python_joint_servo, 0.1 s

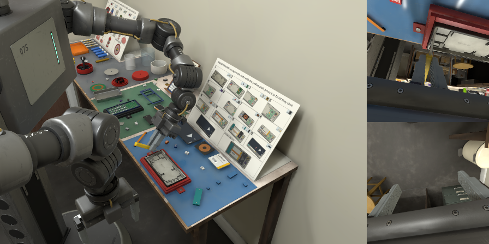R joints 111 50 -122 131 -70 0 -146, 401 -329 179, 0 0 -100, 73 68 0, 110. L joints 74 26 -99 92 -63 25 16, 399 91 66, -50 -43 -75, 65 -76 0, 11. Torso joints 784. Base. Camera 613 -728 797, -10 80 -60, 99 12 0
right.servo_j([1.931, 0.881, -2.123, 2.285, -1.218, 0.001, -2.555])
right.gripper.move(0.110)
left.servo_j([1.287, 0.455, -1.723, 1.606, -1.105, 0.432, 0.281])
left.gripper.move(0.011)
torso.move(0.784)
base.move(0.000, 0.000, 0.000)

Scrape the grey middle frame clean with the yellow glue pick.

right.servo_j([1.930, 0.881, -2.123, 2.285, -1.217, 0.000, -2.556])
left.servo_j([1.247, 0.437, -1.689, 1.718, -1.082, 0.345, 0.394])
left.gripper.move(0.000)
